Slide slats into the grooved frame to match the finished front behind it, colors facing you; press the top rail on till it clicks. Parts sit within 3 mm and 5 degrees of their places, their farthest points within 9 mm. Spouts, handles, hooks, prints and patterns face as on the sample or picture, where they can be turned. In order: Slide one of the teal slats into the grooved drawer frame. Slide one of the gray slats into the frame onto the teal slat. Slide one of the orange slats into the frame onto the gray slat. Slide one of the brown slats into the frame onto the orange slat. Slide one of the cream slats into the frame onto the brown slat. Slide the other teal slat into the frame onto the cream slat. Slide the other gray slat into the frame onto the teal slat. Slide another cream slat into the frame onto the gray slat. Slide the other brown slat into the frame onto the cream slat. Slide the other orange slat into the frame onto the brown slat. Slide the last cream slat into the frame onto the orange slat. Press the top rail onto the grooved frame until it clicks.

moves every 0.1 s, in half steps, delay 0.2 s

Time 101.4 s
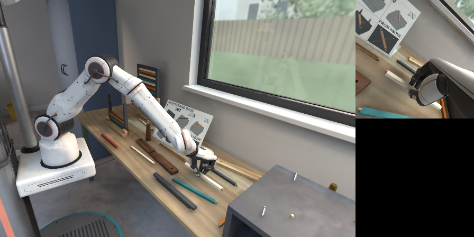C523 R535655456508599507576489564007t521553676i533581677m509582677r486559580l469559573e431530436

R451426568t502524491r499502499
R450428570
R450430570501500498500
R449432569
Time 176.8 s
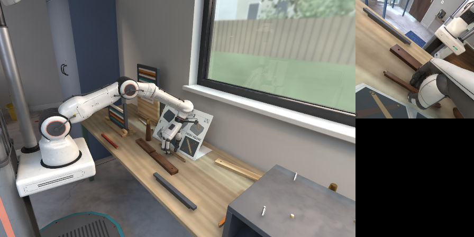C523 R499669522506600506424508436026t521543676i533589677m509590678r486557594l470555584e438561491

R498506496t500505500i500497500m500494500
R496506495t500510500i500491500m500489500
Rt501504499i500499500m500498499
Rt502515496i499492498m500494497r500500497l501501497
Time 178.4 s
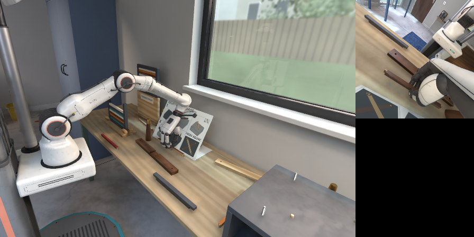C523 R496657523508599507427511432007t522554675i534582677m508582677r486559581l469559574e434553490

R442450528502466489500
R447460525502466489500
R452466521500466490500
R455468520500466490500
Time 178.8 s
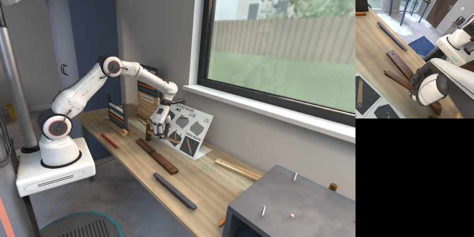C523 R484644529514598513446518418007t522554675i534582677m508582677r486560579l469559572e419535489

R458472520500466490500
R458472520500466490500
R458472520500466490500
R459474518500466490500
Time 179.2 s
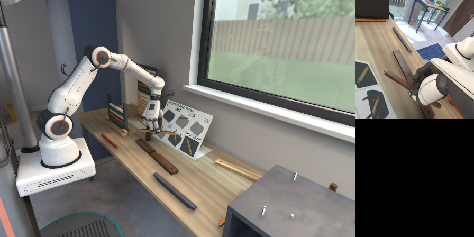C523 R474638534519597517472522407007t522554675i534582677m508582677r486560579l469559572e407525487

R458474520500466490500
R457474521497466491500
R457472521496466492500
R458472522496464492500
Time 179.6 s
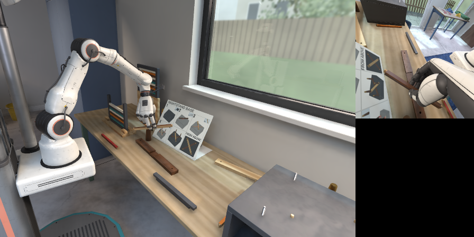C523 R466633539521595522499523403007t522554675i534582677m508582677r486560579l469559572e396518483

R458472522496464492500
R457472524494466494500
R455472523494466494500
R457472524496464495500
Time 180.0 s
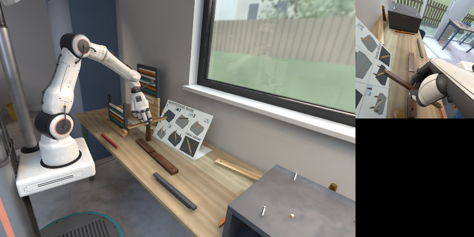C523 R456627545521595524527518405007t522554675i534582677m508582677r486560579l469559572e388514480

R459472525496464495500
R459472525496464492500
R458472527496464492500
R455472527497464493500
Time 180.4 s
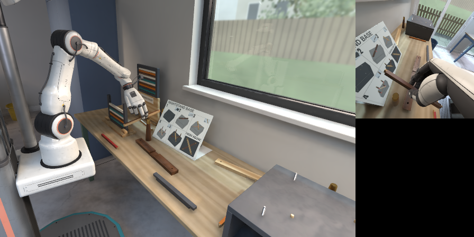C523 R447621551518595526552513416007t522554675i534582677m508582677r486560579l469559572e381511475

R458474527497466493500
R459474528497466493500
R461472529497464493500
R459474528497464493500i497482493r500501500
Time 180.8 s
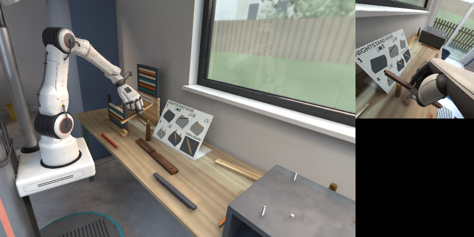C523 R438616558517595527574506433007t522554675i534582677m508582677r486560579l469559572e376509470

R458474530497464493500
R459476532497464493500
R459476532497464493500
R462478532498464492500
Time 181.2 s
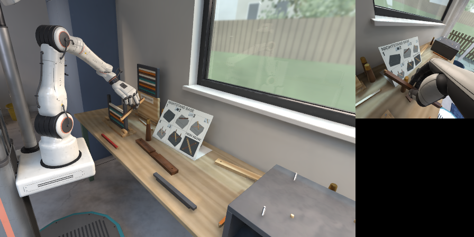C523 R429610565514595529589500455007t522554675i534582677m508582677r486561580l469559572e373507465

R460478534497464491500
R459480535496466492500
R461482536493466493500
R464484536491466492500
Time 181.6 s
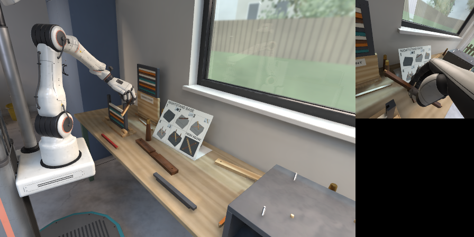C523 R420606573513595529598493481007t522554675i534582677m508582677r486561580l469559572e371507462

R463486537491466489500
R463488537491466489500t503529488
R464490536491466489500
R465492537491468489500
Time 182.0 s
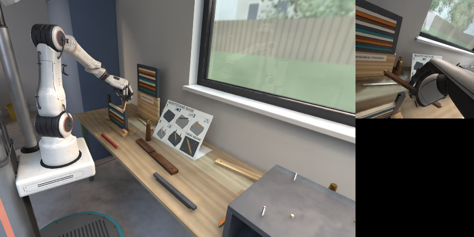C523 R411603581513596524599485508007t522554675i534582677m508582677r486561580l469559572e370507463

R464492539491468489500
R463496540491468489500
R460498545491466489500
R454500551492466487500
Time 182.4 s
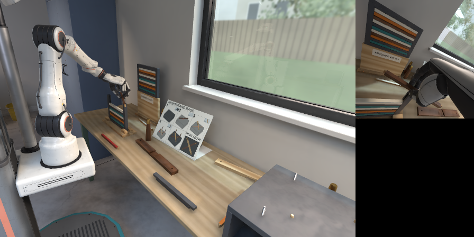C523 R404602590516597519592478533007t522553675i534582677m508582677r486561580l469559572e369507466

R448504559493468488500
R444508566492472490500
R447510563496480492500
R456512555499488494500
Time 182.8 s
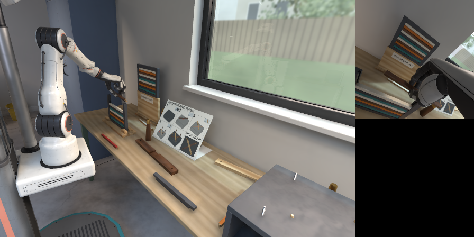C523 R393602602521596516579474556007t522553675i534582677m508582677r486561580l469559572e367509473

R471510536501494498500
R482506519
R493500507
hold
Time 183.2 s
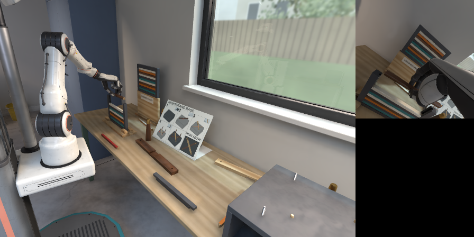C523 R385605613523596515573472563007t522553675i534582677m508582677r486561580l469559572e364513483

hold
hold
R501498498500498500500
R501500498
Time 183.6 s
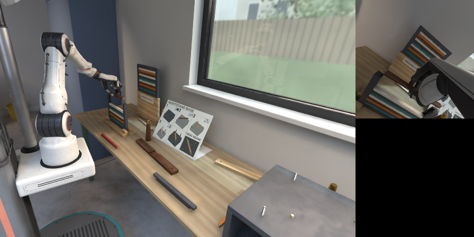C523 R384605614523596516573472563007t522553675i534582677m508582677r486561580l469559572e363514484

R502508497
R503516495501500498500
R502520497
R499516497499500497500
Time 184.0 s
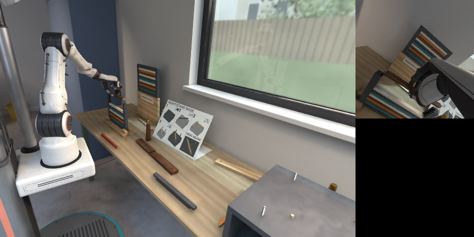C523 R384607614523596516572472564007t522553675i534582677m508582677r486561580l469559572e363514484

R498510496498498499500
R496506495500496500500
R496502499
R494500506502500501500
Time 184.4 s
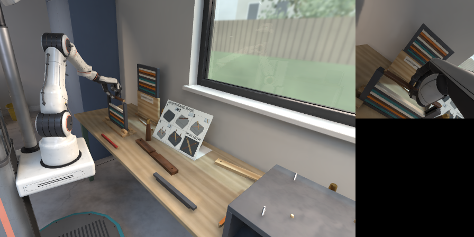C523 R384610613524596516571472564007t522553675i534582677m508582677r486561580l469559572e363514485

R497502505503500502500
R498504499504500505500
R498504499504500505500
R498504499503500502500
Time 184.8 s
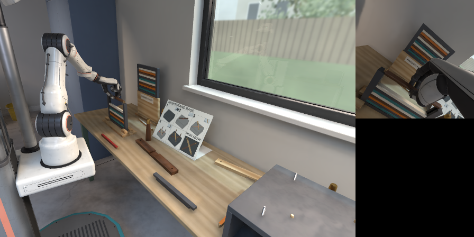C523 R384611614523596518571471564007t521553675i534582677m508582677r486561580l469559572e363515485

R496504495502502501500
R493504493501502503500
R494504494497502505500
R498502496494500508500
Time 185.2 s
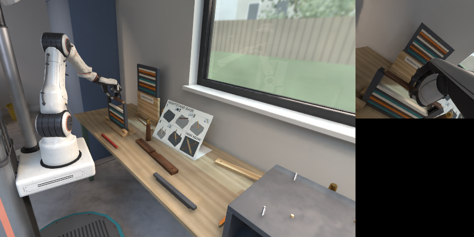C523 R383611614521596519573471562007t522554675i534582677m508582677r486561580l469559572e363514485

R504502501487500515500
R509502504481500521500
R511502505481498521500
R509498504484498520500
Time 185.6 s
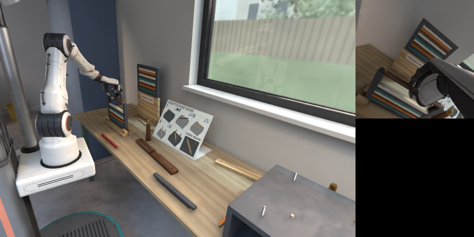C523 R384612614513598513575482563007t522554675i534582677m508583677r486561580l469559572e364515485

R506498502491500513500
R501502498497500505500t503528488i496482492m500485493
hold
hold
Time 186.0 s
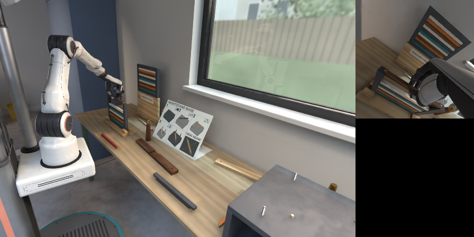C523 R384613614501600502576498565007t522554675i534582677m508582677r486561580l469559572e367516489

hold
hold
R501498498t503530488i496481492m498485493
R502498497
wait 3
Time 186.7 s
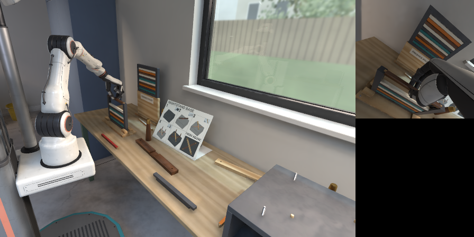C523 R384613614501600502576498565007t522553675i533581677m509582677r486561580l469559572e367516489

R501504498
R500512500498500499500
R498526499
R498540499
R501546498
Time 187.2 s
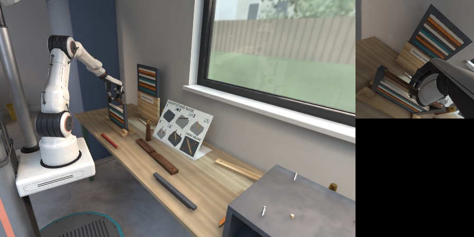C523 R384614614501600502576498565007t522553675i533581677m509582677r486561580l469559572e367517490

R499542497
R499530497501500498500
R499520497
Rt504529488i497482493
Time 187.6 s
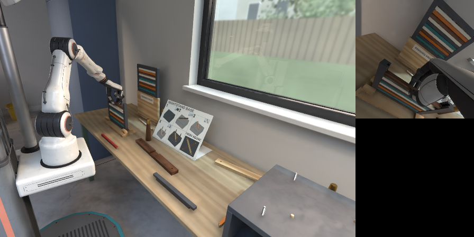C523 R384624614502600501576498565007t522553675i533581677m509582677r486561580l469559572e367519493

hold
R501500498
hold
Rt502522492i497487495m499489495
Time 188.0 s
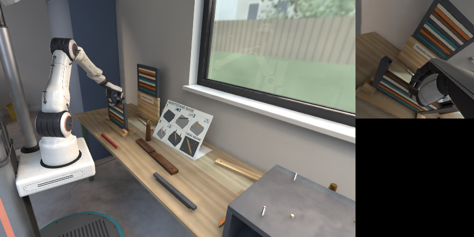C523 R384626614502600502576497565007t522553675i533581677m509582677r486561580l469559572e366519494

R499498497t501508498i499495499m500496499
R499496497t500499500i500501500m500501500
Rt500499500
R501496498t500499499i500502499m500502499
R501490498t500498500i500502500m500502500
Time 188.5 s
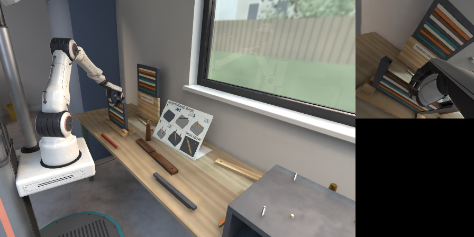C523 R384626614502600502576497565010t522552676i533582678m509583678r486561580l469559572e366519494

R501478498t500495500i500505500m500505500r500499502l500499502
R499462497t500494501i500505501r500500505
R504448493t500495501m500504501r500498505l501497507
R517436482t500497501r500495506l501498505
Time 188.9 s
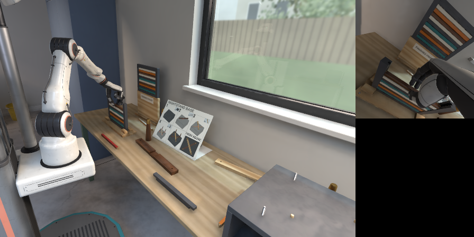C523 R384624614502600502576497565016t521549675i533586677m509586677r486561580l469559572e366519493

R533432469r500497506l502497505
R554440449i500501500r500498505l501498504
R567452437501500498500
R574464427506502499500r500500503l500500502
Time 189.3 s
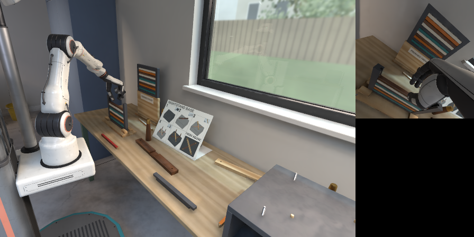C523 R388611611502600502576497565025t521543676i533589678m509590678r486556588l470556579e368515486

R577474422511504498500l500501502
R578482420515508496500r500501502
R578488420519510493500r500501502l501501502
R577494419522514493500
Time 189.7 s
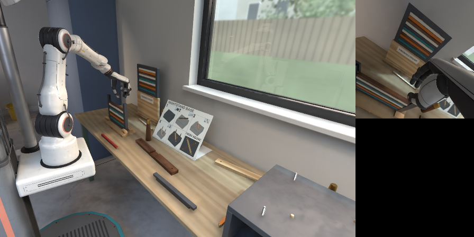C523 R403603597503600507577493564026t521543676i533590678m509590678r486556592l470555583e371508469

R577498419522516493500
R577502419517520492500
R577504422513522495500
R579506423508524496500
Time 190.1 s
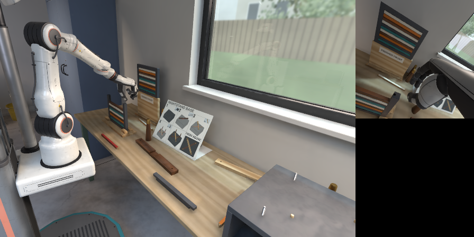C523 R421602580509597523582480554026t521543677i533590678m509590678r486557594l470556585e371505451

R579506423505524496500
R578506425501524498500
R579508426498524499500
R579508426497526498500
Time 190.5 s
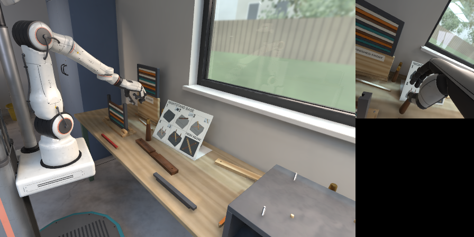C523 R438603563516595528589474538026t521543677i533590678m509590678r486557594l470556585e368505442

R578510427497526498500
R578510427498524499500
R578512425498524499500
R579512423498526499500
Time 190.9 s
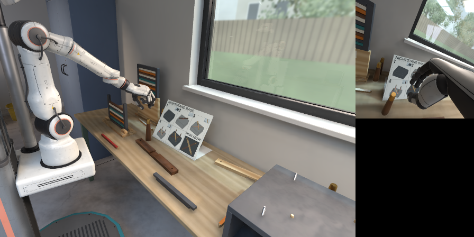C523 R455605547520595525594474522026t521543677i533590678m509590678r486557594l470556585e366505440

R578514425499524497500
R579514426498524496500
R576514426498526496500
R576516426498526499500
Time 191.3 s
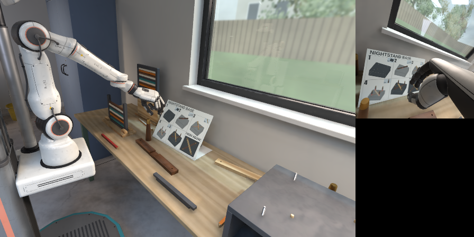C523 R472608530524595521597475506026t521543677i533590678m509590678r486557594l470556585e367505443

R576518423498524499500
R576518423499524497500
R575518425499526497500
R576520423499526497500
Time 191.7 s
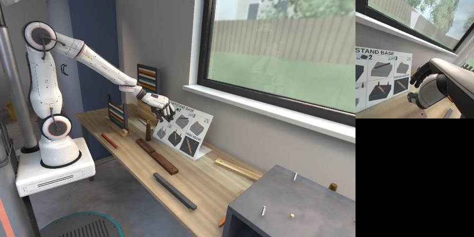C523 R488612514527595517596475489026t521543677i533590678m509590678r486557594l470556585e371505447

R575522425499524497500
R574522422499524497500
R573524421501526496500
R571526423501526496500
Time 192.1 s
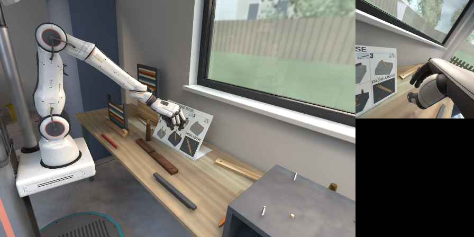C523 R505617497529595512593475472026t521543677i533590678m509590678r486557594l470556585e381506452

R570528424499524497500
R571528423499524497500
R570530422501526496500
R567532422501526496500
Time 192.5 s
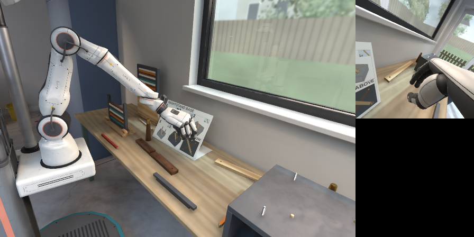C523 R520623480532594508586475456026t521543677i533590678m509590678r486557594l470556585e393509455

R567532422502524497500
R567534422498524499500
R565536421494524501500
R567538422492522504500
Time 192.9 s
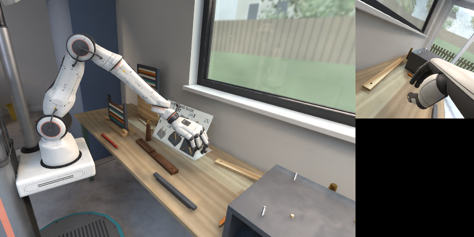C523 R535630463534594504577475441026t521543677i533590678m509590678r486557594l470556585e407514455

R564538423488518507500
R564538423486516510500
R564540423485514512500
R563542422485510512500
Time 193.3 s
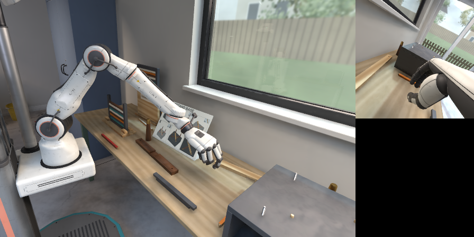C523 R549638445529595495568475431026t521543677i533590678m509590678r486557594l470556585e423523454

R558544425487508508500
R550538433491506506500
R540532445493504503500
R526522465
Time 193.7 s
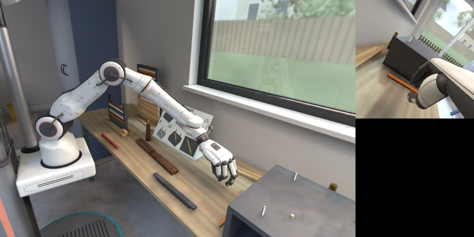C523 R562648427519597484565475428026t521543677i533590678m509590678r486557594l470556585e438537451

R515514478
R507504493
R501498498498500499500
R499498502
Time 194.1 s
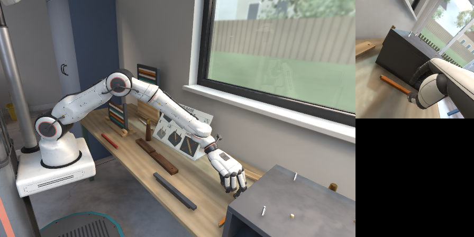C523 R568653418517597482564475428026t521543677i533590678m509590678r486557594l470556585e444545448

hold
hold
R496502502505500503500
R495504504509500508500
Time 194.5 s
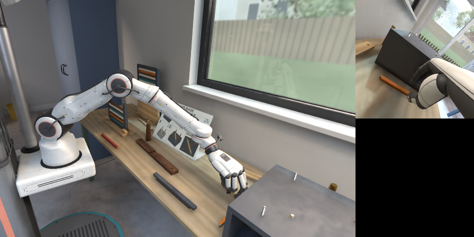C523 R568654418517597481564474428026t521543677i533590678m509590678r486557594l470556585e444546448

R494508506514500515500
R492512509521498519500
R492514509524498521500
R494510508523498520500
